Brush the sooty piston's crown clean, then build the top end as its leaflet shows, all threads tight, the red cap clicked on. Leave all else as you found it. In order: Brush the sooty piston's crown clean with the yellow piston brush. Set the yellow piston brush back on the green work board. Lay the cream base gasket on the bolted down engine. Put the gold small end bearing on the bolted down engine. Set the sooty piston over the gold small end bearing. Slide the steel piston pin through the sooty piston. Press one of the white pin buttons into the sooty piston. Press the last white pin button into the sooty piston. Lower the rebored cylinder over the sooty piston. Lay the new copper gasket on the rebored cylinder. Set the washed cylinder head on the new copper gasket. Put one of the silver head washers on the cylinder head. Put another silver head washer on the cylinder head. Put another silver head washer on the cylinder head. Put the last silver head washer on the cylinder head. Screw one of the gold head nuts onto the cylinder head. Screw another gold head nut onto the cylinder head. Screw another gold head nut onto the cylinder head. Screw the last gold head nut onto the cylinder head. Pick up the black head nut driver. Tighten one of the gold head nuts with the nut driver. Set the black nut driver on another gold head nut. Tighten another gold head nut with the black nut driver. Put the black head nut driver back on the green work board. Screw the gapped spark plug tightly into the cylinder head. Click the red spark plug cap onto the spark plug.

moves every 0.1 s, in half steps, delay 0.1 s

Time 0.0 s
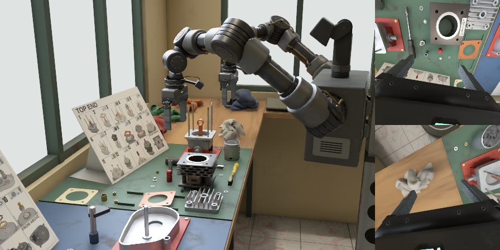C516 R544608715500600500459500409110e599533744 L489603610500600500459500409110e532527564

hold
R500498500 L500498500
R500492500e500492500 L500492500e500492500
R500484500e500484500 L500484500e500484500
R500474500e500474500 L500474500e500474500
R502466500e500468500 L502466500e500466500
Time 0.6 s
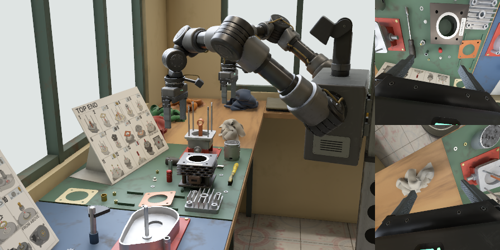C516 R544606715500600500459500409110e599532744 L489601610500600500459500409110e532525564

R502458500e500460500 L502458500e500458500
R500452500e500452500 L502450500e500452500
R500444500e500448498 L500444500e502448502
R500440500e502444496 L500440500e504446502
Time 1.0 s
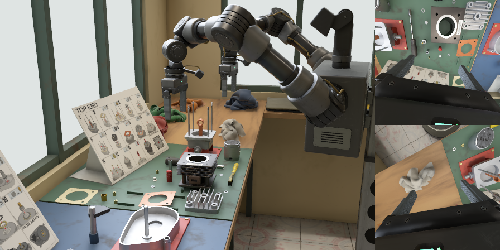C516 R544597715500600500459500409110e599525744 L489593610500600500459500409110e532518564

R500446500e502448498 L500446500e502450502
R500448500e500450498 L500448500e502450500
R500452500e500452500 L500452500e500452500
R500450498e500452500 L500450500e500452500
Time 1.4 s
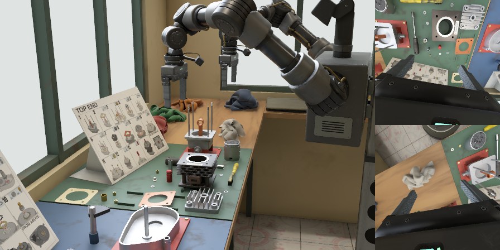C516 R544587715500600500459500409110e599515744 L489582610500600500459500409110e533508564

R502454498e500454500 L500454500e498454500
R502452500e500454500 L500454500e500454500
R500454500e500454500 L500454500e500454500
R500454500e500454500 L500454500e500454500
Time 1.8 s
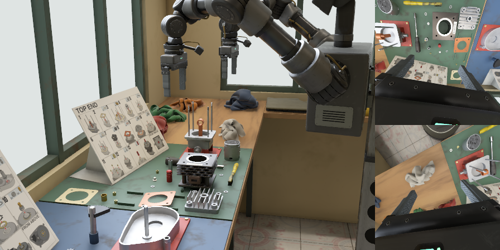C516 R545578715500600500459500409110e599506744 L489573610500600500459500409110e533499564

R500456500e500456500 L500456500e498454498
R500452500e500452500 L500452500e500452500
R500452500e500452500 L502452500e500452500
R500454500e500452500 L502452500e500452500
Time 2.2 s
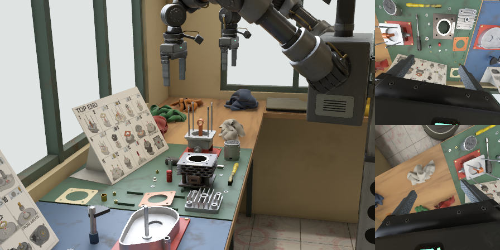C516 R544568715500600500459500409110e599495744 L489563610500600500459500409110e533488564

R502450500e500452500 L502452500e500452500
R500452500e500452500 L500452500e500452500
R500452500e500452500 L500452500e500452500
R500452500e500452500 L500452500e500452500
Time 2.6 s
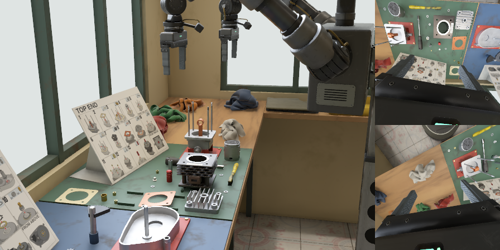C516 R544560715500600500459500409110e599488744 L489555610500600500459500409110e533482564

R500452500e500452500 L500452500e500452500
R500452500e500452500 L500452500e500452500
R500454500e500454502 L500454500e498454500
R502454500e500452502 L500454500e498452500
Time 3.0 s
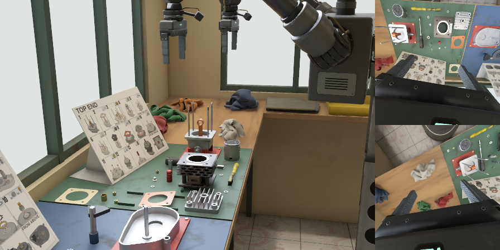C516 R544550715500600500459500409110e599477744 L489545610500600500459500409110e533470564

R502450500e500450500 L500450500e500450500
R500450500e500450500 L500450500e500450500
R500450500e500450500 L502448500e500450500
R500448500e500450500 L502448498e500450500
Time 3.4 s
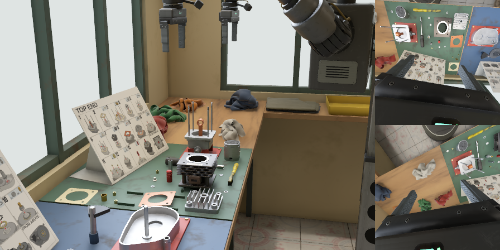C516 R544542715500600500459500409110e599470744 L489537610500600500459500409110e533463564

R500448500e500450500 L500448500e500450500
R500450500e500452500 L500452500e500452500
R502454500e500454500 L500454500e500454500
R500454500e500454500 L500454500e500454500
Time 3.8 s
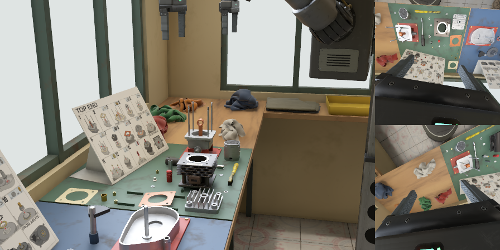C516 R544533715500600500459500409110e599460744 L489528610500600500459500409110e533454564

R500458500e500456502 L500458500e498454500
R500464500e498458504 L502464500e496456498
R502472500e498466504 L500472500e496466496
R500482500e500478502 L500482500e498478498
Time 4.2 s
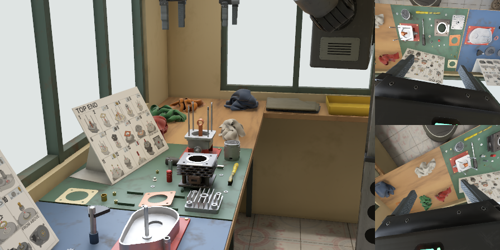C516 R544525715500600500459500409110e599452744 L489520610500600500459500409110e532445564

R500490500 L500490500e500490500
hold
hold
hold
B500500502
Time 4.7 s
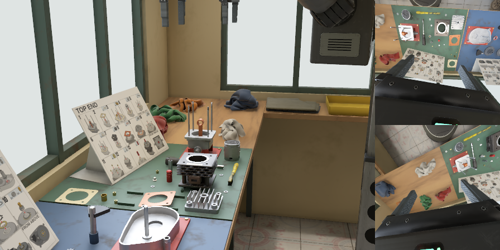C516 R544524715500600500459500409110e599449744 L489519610500600500459500409110e532443564

B500500511
B500500526
R498500496 L498500496 B500500543
L499500492 B500500556
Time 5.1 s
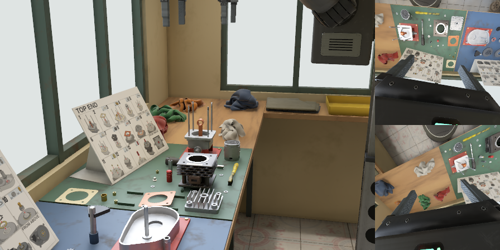C516 R542524713500600500462500407110e595449743 L490519605500600500462500407110e534443560

R497498490 L499500490 B500500566
L501500492 B500500573
L502498496 B500500576
B500500576
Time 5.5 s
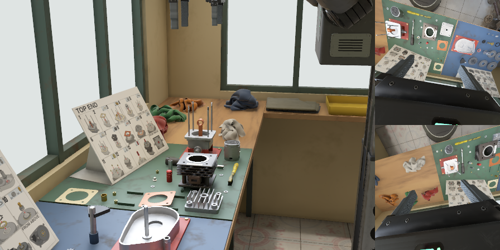C516 R526524688500600500482500402110e569449728 L497519573500600500482500402110e553443536

B500500570
B500500563
L500500502 B500500552
B500500537
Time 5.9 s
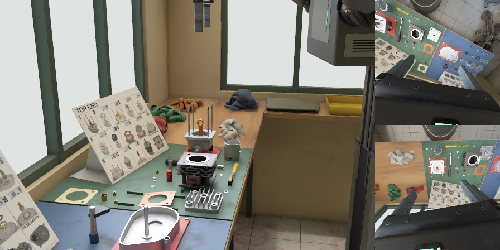C516 R517523666500600500499500400110e555449715 L509519547500600500499500400110e567443523

R500500504 B500500522
L499498508 B503500507
R501500510 B512500500
B527500498
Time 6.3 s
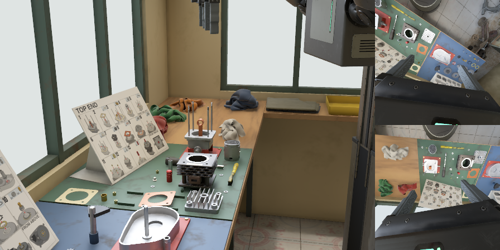C516 R515523656500600500507500400110e549449708 L515519537500600500507500400110e575443517

B541500499
L482508498 B551500500
B556500500
B557500499
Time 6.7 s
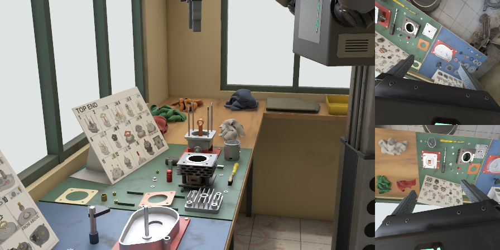C516 R501523657499600500507500400110e535449708 L501518538500600500507500400110e560443517

L502498500 B551500499
R510496503 B542500499
B529500500
B514500499
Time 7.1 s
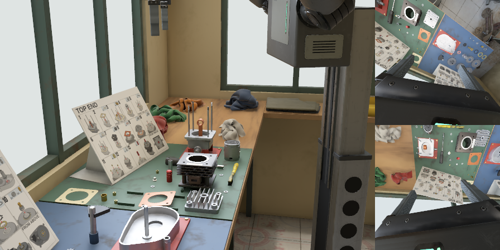C516 R476524655500600500506500400110e511449706 L476519536501600500506500400110e536443515

B503500494
B499500481
L508496503 B499500465
R501500506 B500500450
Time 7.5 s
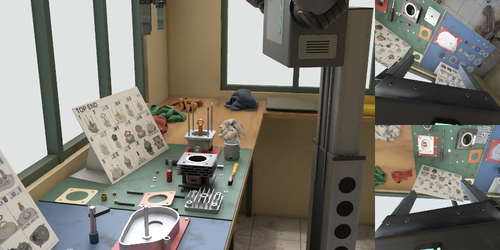C516 R477523658500600500503500400110e514449711 L473519539500600500503500400110e530443519

R495504511 B500500438
L493502509 B500500429
L497500506 B500500424
R506496501 B500500422
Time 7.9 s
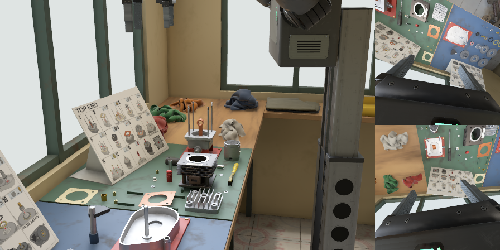C516 R484524682500600500485500401110e533449727 L459519566501600500485500401110e511443536

L506496499 B500500424
B500500429
R500500498 B500500437
B500500449
